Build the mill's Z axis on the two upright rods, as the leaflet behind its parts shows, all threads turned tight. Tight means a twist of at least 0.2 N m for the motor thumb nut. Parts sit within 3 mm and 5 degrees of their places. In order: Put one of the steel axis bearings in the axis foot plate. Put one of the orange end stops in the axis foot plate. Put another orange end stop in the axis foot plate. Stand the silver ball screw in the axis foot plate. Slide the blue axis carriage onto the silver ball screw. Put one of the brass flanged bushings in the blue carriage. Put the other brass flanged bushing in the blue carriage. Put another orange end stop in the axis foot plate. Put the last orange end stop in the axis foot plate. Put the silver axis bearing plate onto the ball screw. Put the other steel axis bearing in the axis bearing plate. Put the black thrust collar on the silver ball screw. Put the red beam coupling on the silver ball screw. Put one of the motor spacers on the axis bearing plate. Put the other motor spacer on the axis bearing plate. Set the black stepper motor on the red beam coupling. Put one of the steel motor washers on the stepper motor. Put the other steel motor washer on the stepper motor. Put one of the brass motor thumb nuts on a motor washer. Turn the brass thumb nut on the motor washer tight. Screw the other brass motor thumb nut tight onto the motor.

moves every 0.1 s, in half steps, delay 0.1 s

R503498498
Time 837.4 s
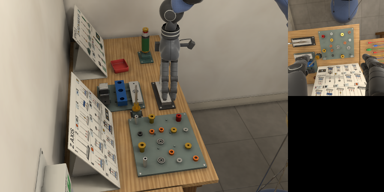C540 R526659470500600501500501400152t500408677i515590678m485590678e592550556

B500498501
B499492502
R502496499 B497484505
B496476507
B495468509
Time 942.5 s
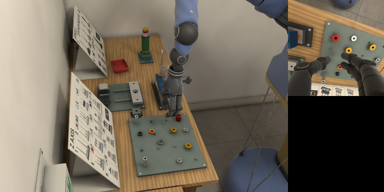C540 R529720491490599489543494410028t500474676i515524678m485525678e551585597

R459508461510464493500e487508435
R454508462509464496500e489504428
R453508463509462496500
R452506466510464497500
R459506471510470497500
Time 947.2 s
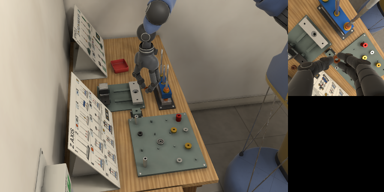C540 R507698518500600500583500445009t500483676i515512678m485516678e560574609

R518440591502492499500e538486584
R528442589502494499500e547476580
R537444587503494500500e550476580
R544448587503494500500e554480582
R546452588502494499500e557484580
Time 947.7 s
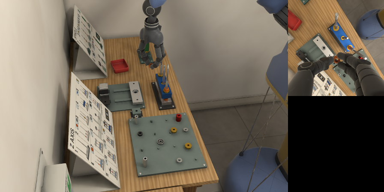C540 R515683542499600500587501450009t500483676i515512678m485516678e573568632

R545456584502494499500e557488577
R543458578502494499500e554492569
R532466556502496499500e540494547
R521478534502498499500
R510490513
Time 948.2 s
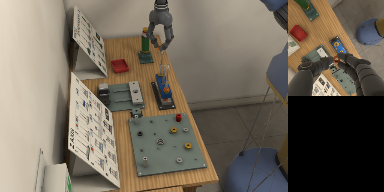C540 R523674560499600499589500454009t500483676i515512678m485516678e586566649

R504496502
Rt500508497m500492497
R503498498502500499500
R504498499
R508502507500500500500
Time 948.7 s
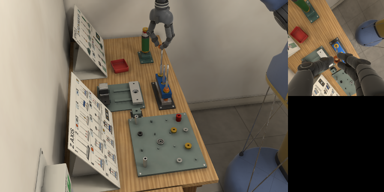C540 R524674561500600500589500454009t500482676i515512678m485515678e586565649

R511506514498500501500
R512514516
R511518512497500500500
R506524505
R503530500
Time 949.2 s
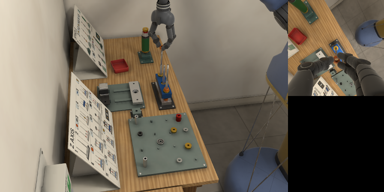C540 R526679564500600498589499454009t500482676i515512678m485515678e587569654

R503550498e483522500
R503570498503500500500
R503580500
R502576499
R503560500501500502500
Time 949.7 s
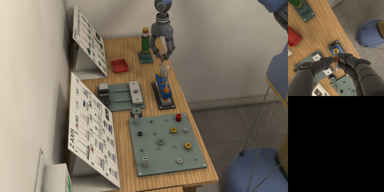C540 R525697564501600500589499454009t500482676i515512678m485515678e580577653

R504542499e483538510
R503528498494500502500e491548529
R503522500488500501500e504558549
R502516503477500502500t500505499i500498500m500495498e526562573
R502510503465500503500t500506498i500497499m500494497
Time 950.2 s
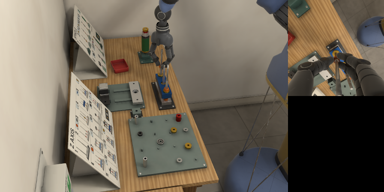C540 R525706564500600492589496454009t500482676i515511677m485515678e580589662

R504506505461500504500t500508498
R504508502461500504500t500508497i500495498m500495498e560598600
R503508500462500503500t500508497m500497500e557606590
R503512500467500502500t500509497i500494498e552594573
R503524498480500503500e532560543
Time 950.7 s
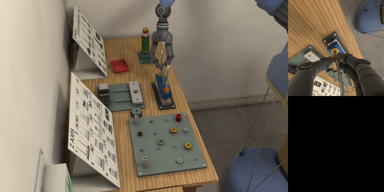C540 R525708565497592460589484458007t500483676i515512677m485512677e594611685

R504536495491500502500e510534517
R502534493
R502524493t500506498i500496499m500497499
Rt500502499i500498499m500499499
R504504495t500499500i500501500m500501500
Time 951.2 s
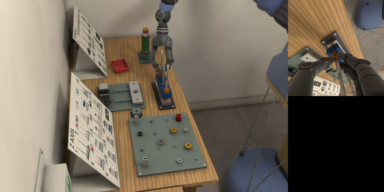C540 R525715565497590457589483458007t500482676i515512678m485513677e595615687

Rt500498500i500502500m500502500
Rt500497500i500503500m500504500
Rt500497500i500504500m500505500
Rt500494500i500510500m500508501
Ri500511500
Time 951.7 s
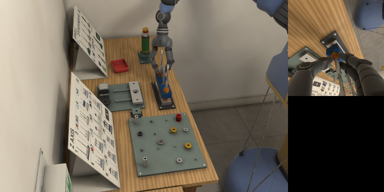C540 R526715565497590456589483458018t500477677i515517678m485518677e595615687

Rt500498500i500507501m500505501
hold
hold
Ri500499500
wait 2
R509490508
R514484522
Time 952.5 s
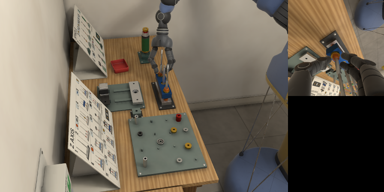C540 R526715565497590456589483458026t500475677i515524678m485523678e596616687

R517476540
R511476552503496500500t500496500i500503500m500504500
R479490556509488498500t500488500i500512500m500513500e502488499
R444510552516478498500t500481500i500518500m500519500e459470465
R420524537520472500500t500485500e427480442
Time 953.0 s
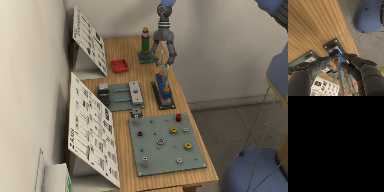C540 R525712577500591459591484463040t500468677i515530679m485530678e598614689

R418526521524470502500e414486432
R426524498522470503500e409476418
R435520473524470505500
R445518446523470508500
R454514425522472509500
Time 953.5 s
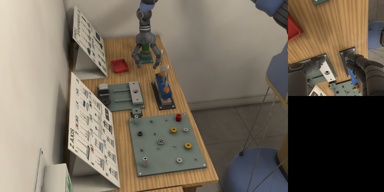C540 R505719578506597478599490486063t500456677i515542678m485542678e576607667

R461514407520472507500
R468510399519472508500e423470376
R472508399517474510500
R478506409516478511500
R484504432510484507500
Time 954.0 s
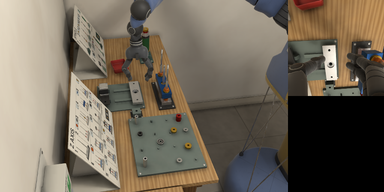C540 R495722554503600496599498510064t500456677i515542678m485542678e558600636

R491502457506490505500
R498500481
R502498493501498502500
hold
hold
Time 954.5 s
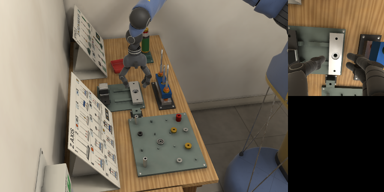C540 R494723547500600500599500517064t500456677i515542678m485542678e555599629

R499512496
R498526494
R499540496
R500544497e488526494
R502534499
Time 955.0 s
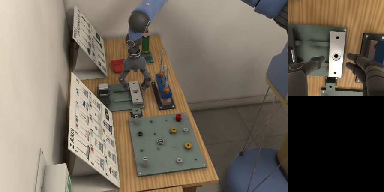C540 R493730546500600500599500517064t500456677i515542678m485542678e553604628

R503518498
R504506499
hold
R502498499
Rt500504500i500495500m500496500
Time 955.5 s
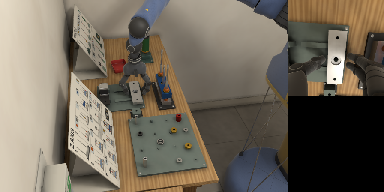C540 R493734546500600500599500517064t500456677i515542678m485542678e552605628

Rt500512500i500488500m500488500
Rt500512500m500488500
Rt500504499i500497499m500497499
Rt500510497i500491497m500493498
R502496499t500520493i500484495m500486496
Rt500526491i500480494m500481495
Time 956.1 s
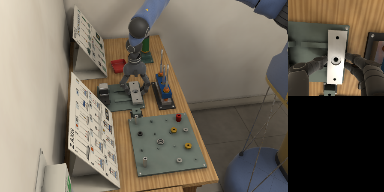C540 R493735546500600500599500517045t500466676i515533678m485533677e552605628

hold
Rt500525492i500479495m500480495
hold
hold
Ri500479494
hold
R502494499
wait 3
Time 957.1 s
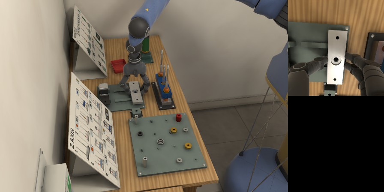C540 R493734546500600500599500517044t500467676i515533678m485533678e552605628

R503480498
R506462498
R516440498
R527422500
R538404497e528450517
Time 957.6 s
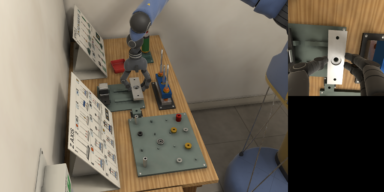C540 R496724546500600500599500517044t500467676i515533678m485533678e555600630

R545396497e530446517
R546392495e533446518
R548392497e534448519
R550392497e535450517
R548392497e534450515
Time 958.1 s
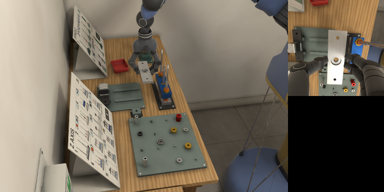C540 R508697546499600500599501517044t500467676i515533678m485533678e565584636

R546396495e534452512
R544406495e533454508
R533428498e530454500
R520452497e527452493
R510474497e516470491
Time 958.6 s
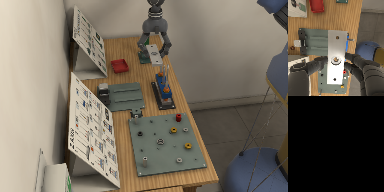C540 R517677546499600500599501517044t500467676i515533678m485533678e574571638

Re505492496
hold
hold
hold
hold
R503496498
